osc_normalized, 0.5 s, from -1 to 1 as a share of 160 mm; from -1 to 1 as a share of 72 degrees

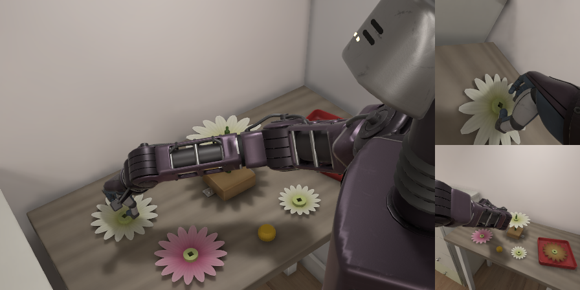R 587 -273 28, 0 0 -100, 94 -35 0, 21, tips 13 16 90, 14 63 91, 5 37 62, -8 34 55, -18 33 50. Base. Camera 101 328 819, 30 -71 -64, -93 -36 -4

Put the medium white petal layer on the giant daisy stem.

[-0.005, 0.006, -0.114, 0.001, 0.000, 0.007, 0.48, 0.000, 0.000, 0.000, 0.000, 0.000, 0.000, 0.000, 0.000, 0.000, 0.000, 0.000, 0.000, 0.000, 0.000, 0.000, 0.000, 0.000, 0.000]
